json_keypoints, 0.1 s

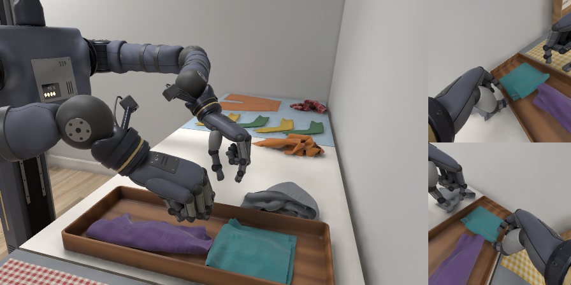R 673 -218 111, 9 28 -96, 94 29 17, 14, tips 15 27 124, 15 67 126, 7 44 75, -10 40 66, -21 39 59. L 672 -55 113, 16 -25 -96, -98 5 -18, 14, tips 15 -26 124, 15 -67 126, 6 -43 74, -10 -40 66, -21 -39 59. Base. Camera 888 -612 401, -39 86 -34, 90 43 4
{"right": {"points": [662.6, -251.6, 226.0, 657.6, -222.7, 108.4, 689.4, -213.0, 114.3], "thumb": [14.7, 26.6, 124.4], "index": [15.4, 67.0, 125.8], "middle": [6.6, 43.8, 74.5], "ring": [-9.8, 40.0, 65.9], "little": [-20.9, 39.1, 59.3]}, "left": {"points": [652.9, -25.3, 227.2, 655.2, -54.4, 109.5, 688.6, -55.9, 115.5], "thumb": [14.9, -26.0, 124.2], "index": [15.4, -66.6, 125.6], "middle": [6.5, -43.4, 74.1], "ring": [-9.6, -40.5, 65.7], "little": [-21.3, -39.1, 59.5]}, "base": [0.0, 0.0, 0.000]}

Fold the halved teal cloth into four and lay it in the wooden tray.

{"right": {"points": [679.2, -248.8, 204.9, 673.3, -219.5, 87.3, 706.7, -210.4, 93.1], "thumb": [15.2, 25.1, 124.4], "index": [14.4, 68.0, 125.8], "middle": [6.6, 43.7, 73.7], "ring": [-9.8, 39.9, 66.2], "little": [-20.6, 39.1, 59.3]}, "left": {"points": [660.8, -45.1, 205.6, 662.0, -75.0, 88.1, 697.3, -75.1, 93.9], "thumb": [14.9, -25.0, 124.2], "index": [14.4, -68.5, 125.6], "middle": [6.4, -43.4, 74.1], "ring": [-9.7, -39.8, 65.3], "little": [-20.7, -39.6, 59.5]}}
